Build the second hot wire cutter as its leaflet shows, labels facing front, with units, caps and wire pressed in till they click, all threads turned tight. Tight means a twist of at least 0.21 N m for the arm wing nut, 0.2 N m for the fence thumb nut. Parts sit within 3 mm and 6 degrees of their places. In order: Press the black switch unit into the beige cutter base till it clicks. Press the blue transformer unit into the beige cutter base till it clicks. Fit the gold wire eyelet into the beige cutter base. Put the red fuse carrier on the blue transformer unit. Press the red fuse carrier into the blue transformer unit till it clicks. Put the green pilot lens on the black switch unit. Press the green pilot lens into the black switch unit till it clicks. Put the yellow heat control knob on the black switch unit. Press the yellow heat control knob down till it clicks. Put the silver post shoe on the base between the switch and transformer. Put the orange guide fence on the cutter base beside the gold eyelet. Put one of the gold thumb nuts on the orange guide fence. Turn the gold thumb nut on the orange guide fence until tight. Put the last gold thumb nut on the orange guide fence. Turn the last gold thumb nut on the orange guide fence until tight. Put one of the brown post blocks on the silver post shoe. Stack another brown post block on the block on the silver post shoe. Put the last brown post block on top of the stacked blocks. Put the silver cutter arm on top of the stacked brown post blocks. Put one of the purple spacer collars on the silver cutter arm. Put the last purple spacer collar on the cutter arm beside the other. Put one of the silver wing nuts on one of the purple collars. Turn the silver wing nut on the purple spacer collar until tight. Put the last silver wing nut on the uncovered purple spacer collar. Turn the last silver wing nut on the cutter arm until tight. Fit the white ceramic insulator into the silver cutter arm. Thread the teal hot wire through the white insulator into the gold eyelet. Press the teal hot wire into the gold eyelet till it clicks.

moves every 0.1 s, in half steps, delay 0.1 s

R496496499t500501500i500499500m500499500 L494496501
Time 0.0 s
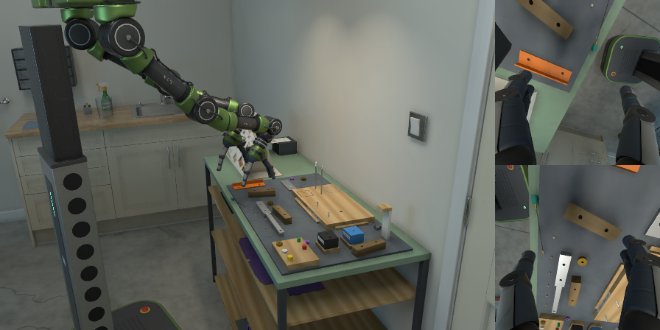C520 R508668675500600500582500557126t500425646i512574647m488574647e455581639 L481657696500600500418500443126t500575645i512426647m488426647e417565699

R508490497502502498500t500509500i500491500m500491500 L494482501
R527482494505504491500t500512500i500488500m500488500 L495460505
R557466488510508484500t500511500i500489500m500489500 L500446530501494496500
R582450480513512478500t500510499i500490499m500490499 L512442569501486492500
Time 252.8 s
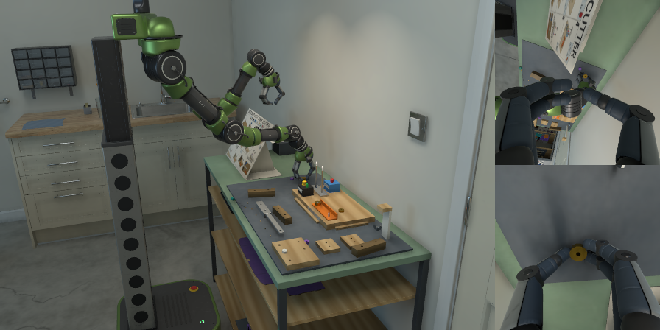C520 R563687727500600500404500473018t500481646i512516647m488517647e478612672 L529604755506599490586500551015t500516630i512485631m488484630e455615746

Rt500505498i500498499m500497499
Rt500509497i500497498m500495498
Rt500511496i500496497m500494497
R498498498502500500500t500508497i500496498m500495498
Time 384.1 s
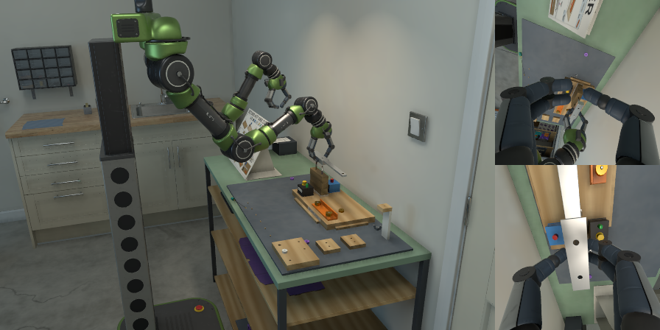C520 R574645677500600500404499473024t500479644i512520647m488520647e488615627 L535604735506599490586500552015t500516630i512485631m488484630e464616716

R499516496494500499500
R497516496
hold
R498506498
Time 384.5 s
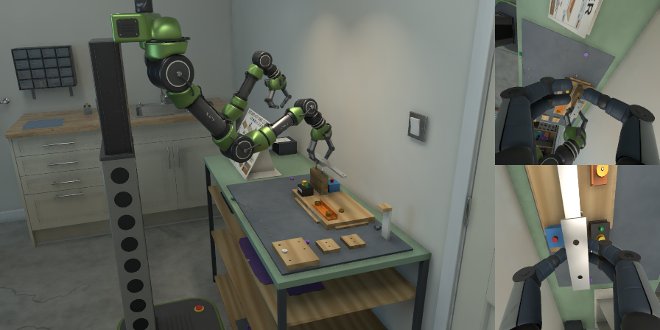C520 R574648676500600497404499473024t500479644i512520647m488520647e488616627 L535604735506599490586500552015t500516630i512485631m488484630e464616716

R498508498
R498512498
R498512498
R498508498
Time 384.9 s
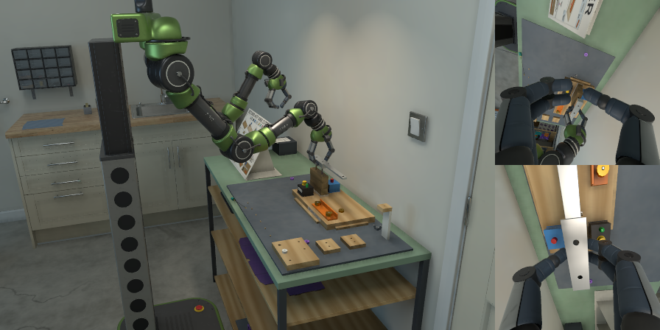C520 R574649676500600497404499473024t500479644i512520647m488520647e487616627 L535604735506599490586500552015t500516630i512485631m488484630e464616716

hold
hold
R498498498
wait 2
R498504498
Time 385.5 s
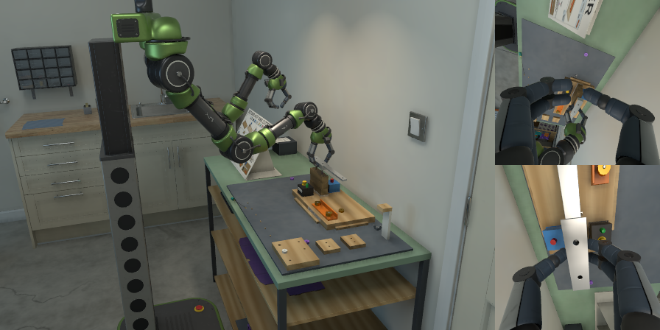C520 R574651676500600497404499473024t500479644i512520647m488520647e487616627 L535604735506599490586500552015t500516630i512485631m488484630e464616716

R498510498
R498514498
R498516498t500526489i500476489
R498516500500500500500
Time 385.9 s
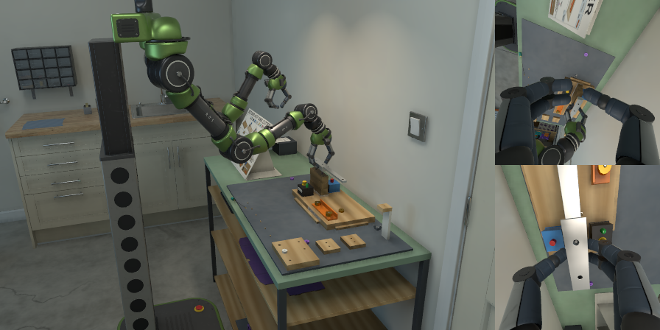C520 R574653676500600497404499473024t500479644i512520647m488520647e487616626 L535604735506599490586500552015t500516630i512485631m488484630e464616716

R498514500
R498508498
R498504498
hold
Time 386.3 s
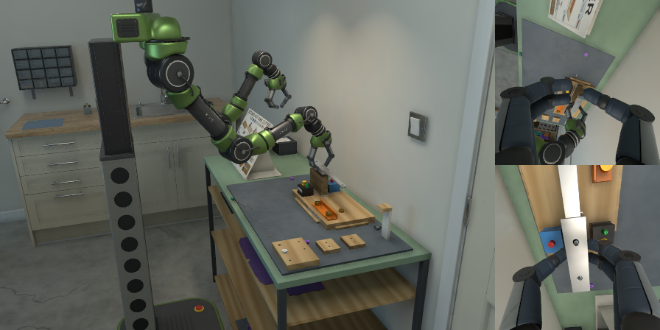C520 R574655677500600497404499473024t500479644i512519647m488519646e486617626 L535604735506599490586500552015t500516630i512485631m488484630e464616716

hold
hold
R498492498
R498484498
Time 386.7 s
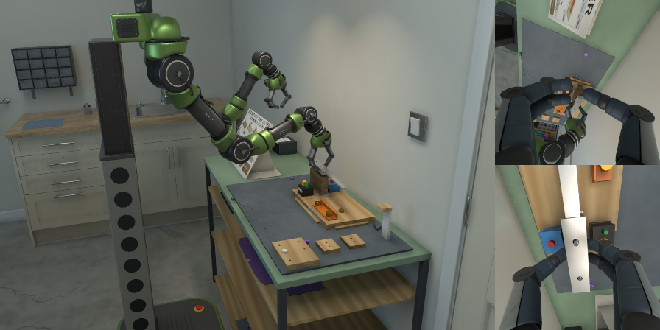C520 R574655677500600498404499473024t500479644i512519647m488519646e487617626 L535604735506599490586500552015t500516630i512485631m488484630e464616716

R497482496
R497484496
hold
hold
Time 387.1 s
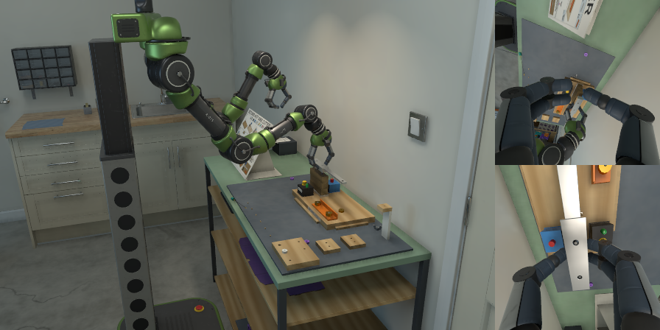C520 R574653676500600497404499473024t500479645i512519646m488519647e487617626 L535604735506599490586500552015t500516630i512485631m488484630e464616716

R498500498
R500506498
R500512498
R497512496
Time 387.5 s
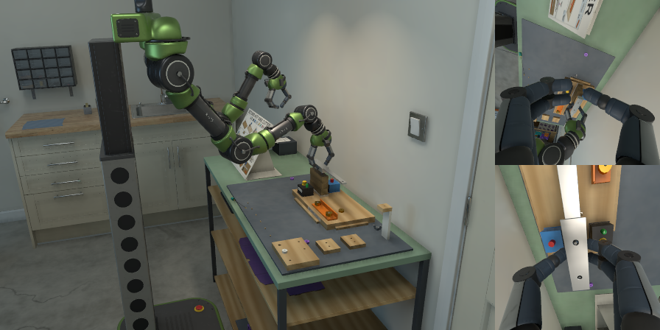C520 R574654676500600497404499473024t500479645i512519646m488519647e487617626 L535604735506599490586500552015t500516630i512485631m488484630e464616716

R497508496
hold
hold
hold
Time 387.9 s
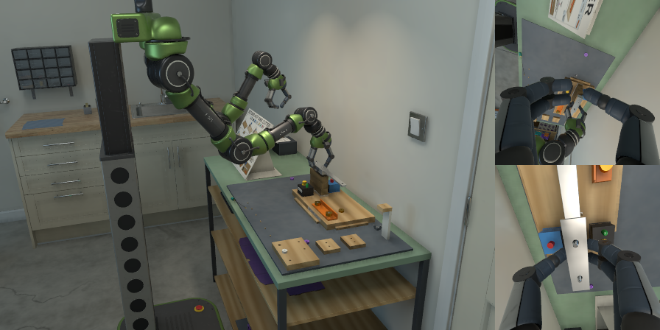C520 R574656676500600497404499473024t500479645i512519646m488519647e486617626 L535604735506599490586500552015t500516630i512485631m488484630e464616716

R498504498
R498510498
R496510499
R495506497500498500500
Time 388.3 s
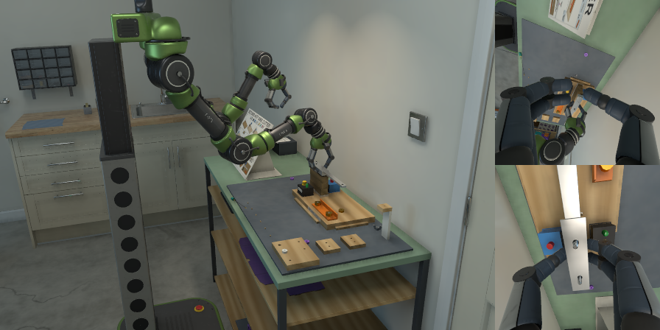C520 R574657676500600497404499473024t500479645i512519646m488519647e486617626 L535604735506599490586500552015t500516630i512485631m488484630e464616716

R495502497
R497502496
hold
hold
